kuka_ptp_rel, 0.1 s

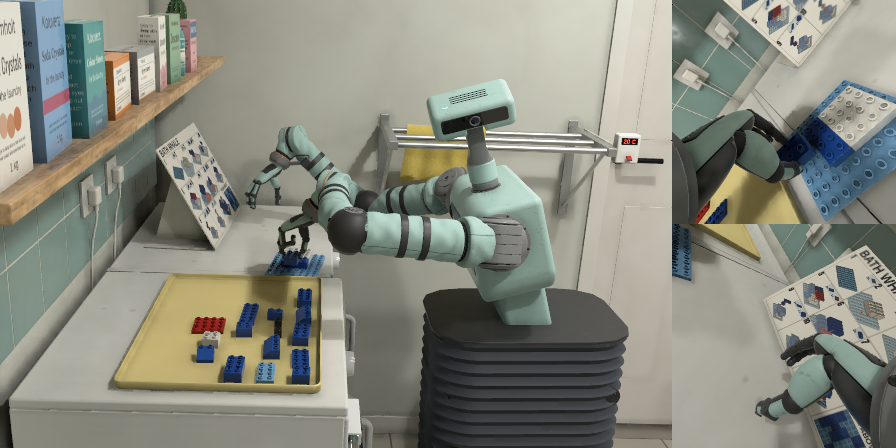R joints 65 48 17 72 99 -129 16, 639 -415 926, -1 0 -100, 86 51 -1, 64, tips 13 1 104, 18 78 105, 3 78 105. L joints 108 35 -71 101 92 -105 116, 547 -48 904, 0 0 -100, -99 14 0, 15, tips 13 -21 104, 13 -59 105, 6 -38 53. Torso joints 125. Base. Camera 497 1696 1527, -3 -95 -30, -100 2 4

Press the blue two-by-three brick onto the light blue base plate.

R: GRIP(64.3)
L: PTP_REL {A1 -0.38, A2 -0.09, A3 -0.31, A4 0.17, A5 -0.53, A6 0.09, A7 0.44}
L: GRIP(0.1)
